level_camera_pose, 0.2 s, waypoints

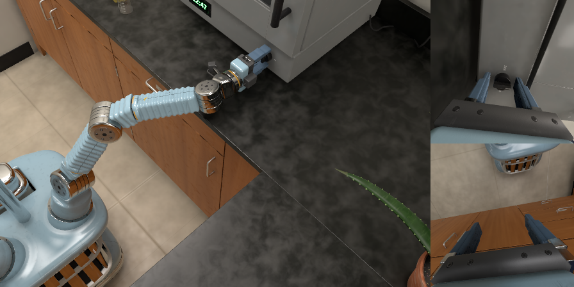R -505 1076 139, 0 100 0, 73 0 69, 94. L 172 943 893, 73 0 69, 0 -100 0, 52. Camera 1915, 2 85 53, 100 -3 0
R374769285500600500573500569094 L543736473573500569500400500052

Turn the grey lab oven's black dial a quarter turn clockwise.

L543736473573500569500400500012
